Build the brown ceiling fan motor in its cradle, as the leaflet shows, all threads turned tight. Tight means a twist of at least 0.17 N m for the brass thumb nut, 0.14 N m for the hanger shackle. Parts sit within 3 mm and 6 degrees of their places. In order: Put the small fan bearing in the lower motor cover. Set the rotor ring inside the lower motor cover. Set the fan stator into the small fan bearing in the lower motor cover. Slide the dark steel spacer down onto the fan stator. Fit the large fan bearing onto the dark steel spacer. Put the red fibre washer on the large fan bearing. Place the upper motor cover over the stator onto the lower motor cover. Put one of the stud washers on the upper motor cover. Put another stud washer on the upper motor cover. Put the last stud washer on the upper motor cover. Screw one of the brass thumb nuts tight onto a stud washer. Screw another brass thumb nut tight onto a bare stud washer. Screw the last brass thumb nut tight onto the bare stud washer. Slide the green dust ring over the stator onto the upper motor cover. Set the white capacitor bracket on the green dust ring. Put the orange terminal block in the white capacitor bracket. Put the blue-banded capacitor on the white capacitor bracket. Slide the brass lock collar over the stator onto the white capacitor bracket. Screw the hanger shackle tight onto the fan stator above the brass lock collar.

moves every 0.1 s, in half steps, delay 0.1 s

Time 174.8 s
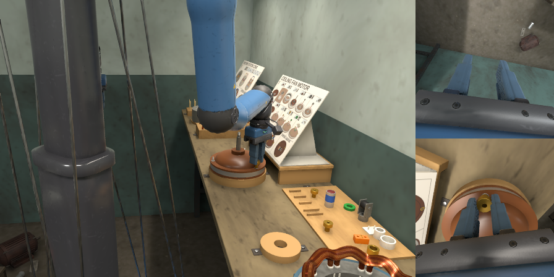C518 R545612514500600501413501450022e504550439 L389579572495597525402499481040e406551481

R496502491500618502500
R496500491500618502500
R496500491500618502500
R496500491498618502500
R496500491500618502500
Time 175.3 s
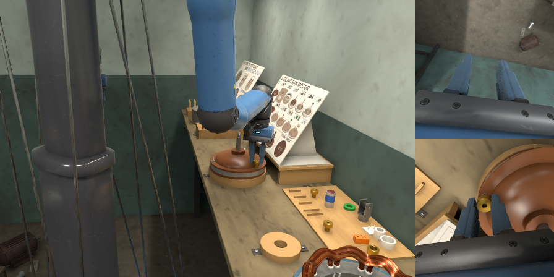C518 R545612514501600501411500547022e504550439 L389579572495597525402499481040e406551481

R494500490500618502504
R494500492500618502500
R494500492500620502500
R494500492500620502500
R497500493498620500490
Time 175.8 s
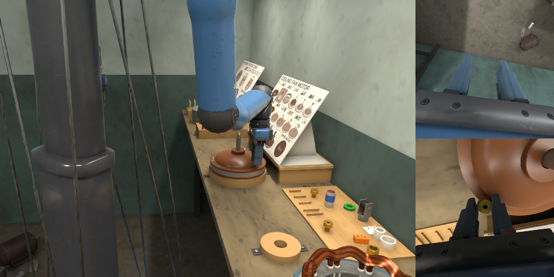C518 R544612514500600500503500600024e504550439 L389579572495597525402499481040e406551481

R499500494498620500490
R500502492500620500490
R498502491500620500500
R496502491500620500500 L497500495
R495502493500612500500
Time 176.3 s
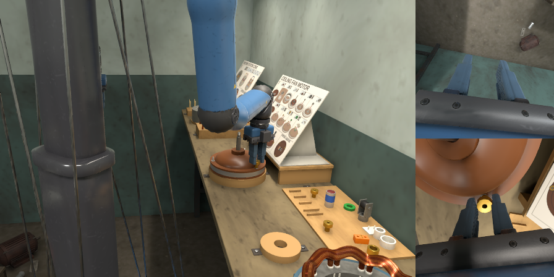C518 R545612514500600500592500540024e505550439 L389579572495597525402499481040e406551481

R495502495500568500500
R495500497500524500500
hold
hold
hold
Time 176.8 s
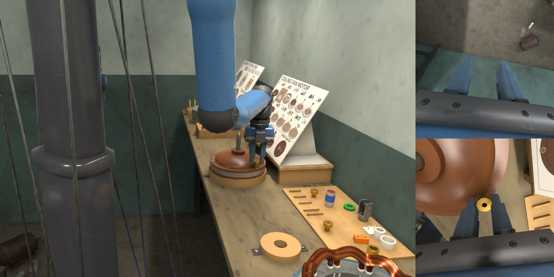C518 R545612513500600500600500500023e505550439 L389579572495597525402499481040e406551481

hold
R495500497500502502510
hold
hold
hold
hold
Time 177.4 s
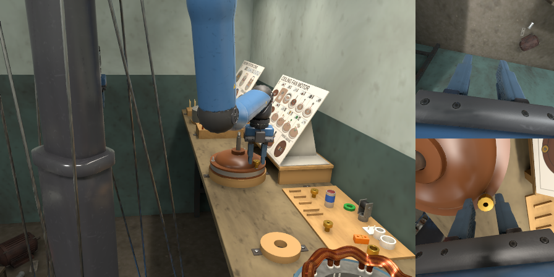C518 R544612513500600499600500500033e505550439 L389579572495597525402499481040e406551481

R500502498
hold
hold
hold
R498482498
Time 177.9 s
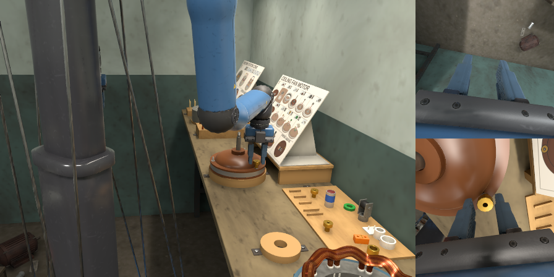C518 R545612513499600500600501499033e505550439 L389579572495597525402499481040e406551481

R498466498500500500507
R503468495500498500500
R508478492500494500500
R515488489500480500500
R520498486500466500500
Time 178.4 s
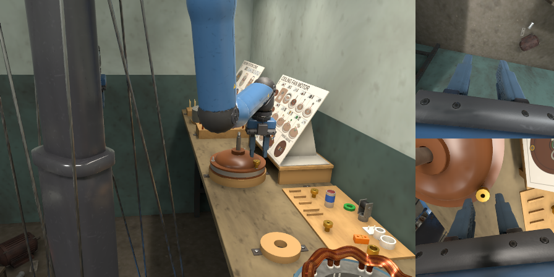C518 R546605512499600500600501504040e505550439 L389579572495597525402499481040e406551481

R532502479500450500500
R543506473500438500500
R548506470500432498500
R551506467500428498500
R553508467500426500500
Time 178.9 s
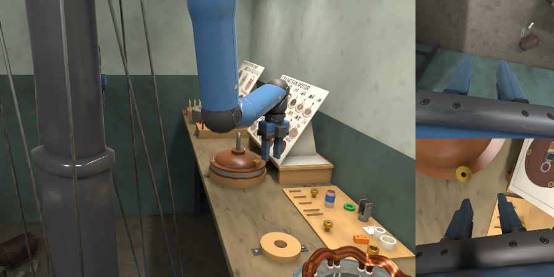C518 R557605506500600500583500555040e507550439 L389579572495597525402499481040e406551481

R552506469500428500500
R552506469500428500500
R550506468500426500500
R551506467500426500500
R551506467500426498500
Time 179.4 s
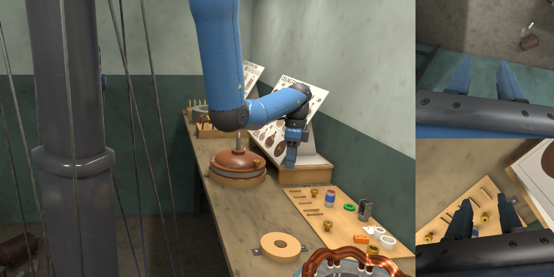C518 R572607497499600500527500596040e511549439 L389579572495597525402499481040e406551481

R552506469500428498500
R550506468500430500500
R543506473500434500500
R534506477500444498500
R522508483500460498500
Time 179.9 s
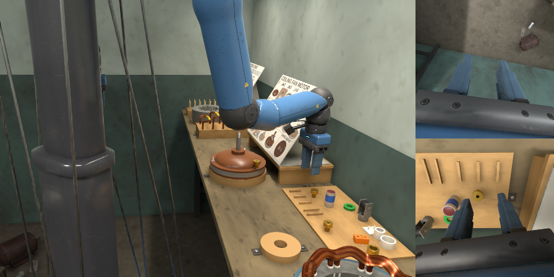C518 R586609489500600500459500591040e518548440 L389579572495597525402499481040e406551481

R513510489498476500500
R508526492498490500500
R505542495
R501542496
R499532496
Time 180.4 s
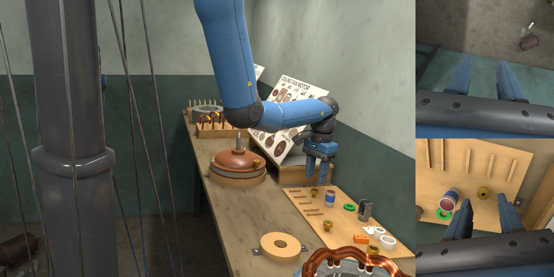C518 R589616488500600499449501586040e520547441 L389579572495597525402499481040e406551481

R498516498
R498504498
hold
hold
R499516496502498500500
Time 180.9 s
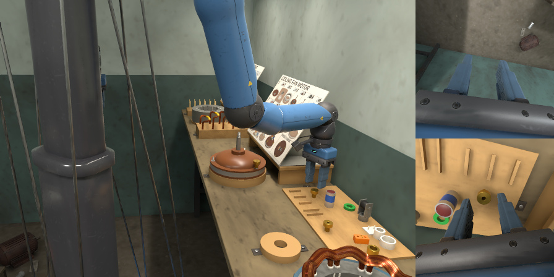C518 R589619488500600499449501586040e520547441 L389579572495597525402499481040e406551481

R499530496
R501530496
R501522496
R498512498
R497504497
